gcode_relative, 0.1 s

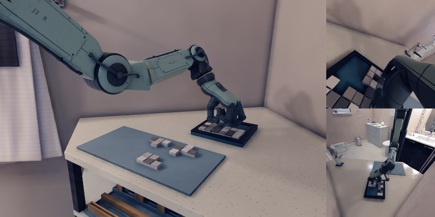R 768 -28 44, -1 1 -100, 30 -96 -1, 19, tips 22 30 129, 23 83 130, 8 53 85, -13 50 75. Base. Camera 134 -538 362, 56 77 -31, 81 -59 -1

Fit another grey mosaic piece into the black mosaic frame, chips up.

G91 G1 X-16.8 Y0.6 Z1.6 A0.0 B0.0 C0.0 S28.8
